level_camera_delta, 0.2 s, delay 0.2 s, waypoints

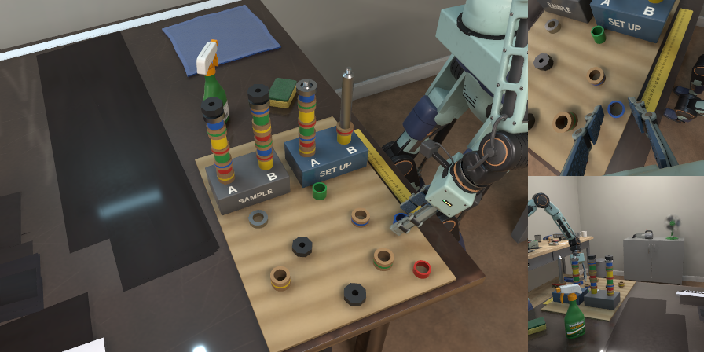R 237 791 593, -41 88 23, 50 0 87, 53. Camera 834, -6 74 68, 100 8 0

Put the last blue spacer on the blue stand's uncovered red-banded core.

R500500500500499500477
